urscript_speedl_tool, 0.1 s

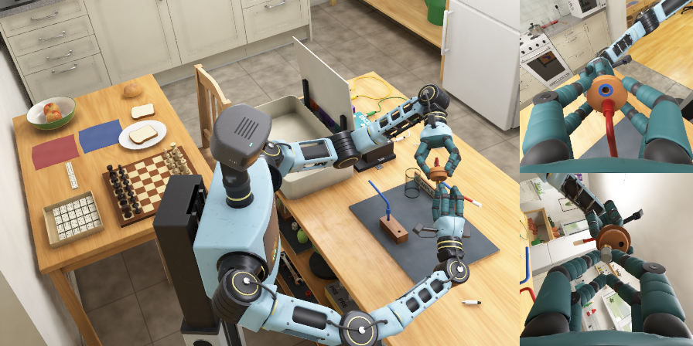R 356 1062 1134, 14 -41 90, 15 -89 -43, 8, tips 18 -12 131, 19 12 132, -19 5 130, -19 -5 130. L 341 1027 1176, -12 42 -90, -95 22 23, 35, tips 19 26 131, 19 -25 130, -19 -24 130, -19 26 131. Base. Camera 1394, -8 64 77, 99 13 0

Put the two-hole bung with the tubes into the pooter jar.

speedl(in_tool([0.003, -0.024, 0.000, -0.02, 0.02, 1.24]), a=5) # right
rq_move(255) # right
set_thumb([0.000, -0.015, 0.013]) # right
set_index([0.000, -0.011, -0.010]) # right
set_middle([0.000, 0.000, 0.000]) # right
set_ring([0.000, 0.000, 0.000]) # right
speedl(in_tool([0.000, 0.000, 0.000, 0.00, 0.00, 0.00]), a=5) # left
rq_move(210) # left
set_thumb([0.000, 0.000, 0.000]) # left
set_index([0.000, 0.000, 0.000]) # left
set_middle([0.010, 0.000, 0.007]) # left
set_ring([0.000, 0.000, 0.000]) # left
set_base([0.000, 0.000, 0.00])
